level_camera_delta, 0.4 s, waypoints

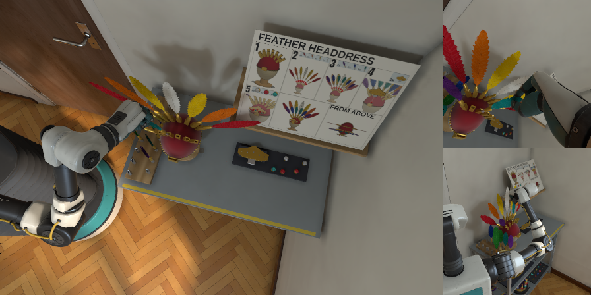R -199 733 294, 40 90 18, 31 -31 90, 0, tips 15 38 124, 17 51 125, 7 44 63, -10 42 56, -22 42 51. Base. Camera 1171, 1 96 28, 100 -1 0

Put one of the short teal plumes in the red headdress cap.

R501501502500500500500t501510497i502489496m500500500r501499500l501499501 B500500499
